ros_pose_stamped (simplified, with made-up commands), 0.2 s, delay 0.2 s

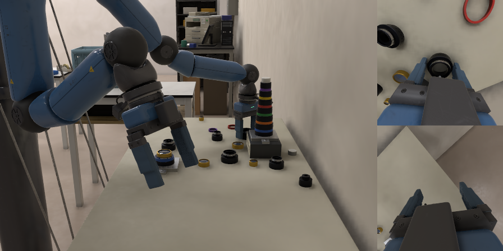R 395 -398 207, 36 -21 -91, -50 -87 0, 94. L 586 375 16, 0 0 -100, 78 63 0, 65. Base. Camera 468 -1015 480, -7 95 -30, 100 7 -1
right_pose: {position: {x: 0.3954, y: -0.3985, z: 0.2072}, orientation: {x: 0.943, y: -0.252, z: 0.208, w: 0.056}}
right_gripper: {position: 0.0940}
left_pose: {position: {x: 0.5861, y: 0.3748, z: 0.0165}, orientation: {x: 0.429, y: 0.903, z: 0.001, w: 0.001}}
left_gripper: {position: 0.0653}
base: {forward: 0.0000, left: 0.0000, turn_left: 0.000}

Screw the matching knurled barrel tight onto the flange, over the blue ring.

right_pose: {position: {x: 0.3954, y: -0.3986, z: 0.2072}, orientation: {x: 0.943, y: -0.252, z: 0.208, w: 0.056}}
left_pose: {position: {x: 0.5856, y: 0.3746, z: 0.0208}, orientation: {x: 0.427, y: 0.904, z: 0.001, w: 0.001}}
left_gripper: {position: 0.0508}
base: {forward: 0.0001, left: -0.0001, turn_left: 0.000}
